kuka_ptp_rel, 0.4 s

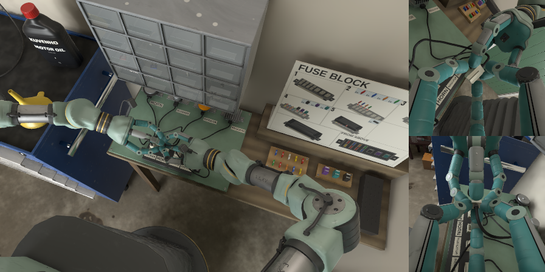R joints 79 32 -124 95 -135 -26 -40, 475 26 943, 8 94 -33, 96 -17 -24, 4, tips 0 -16 146, 11 7 146, -1 1 145. L joints 66 48 -97 101 -44 26 -106, 472 51 952, 12 -90 -42, -22 -44 87, 29, tips 0 23 147, 20 -11 146, -20 -11 146. Torso joints 452. Base. Camera 232 -192 1721, 37 14 -92, 34 -94 -1

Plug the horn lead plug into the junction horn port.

R: PTP_REL {A1 -0.44, A2 0.61, A3 1.39, A4 2.13, A5 0.99, A6 5.19, A7 -1.68}
R: GRIP(2.3)
L: PTP_REL {A1 0.95, A2 4.95, A3 0.09, A4 3.27, A5 -1.58, A6 1.37, A7 -1.45}
L: GRIP(29.6)
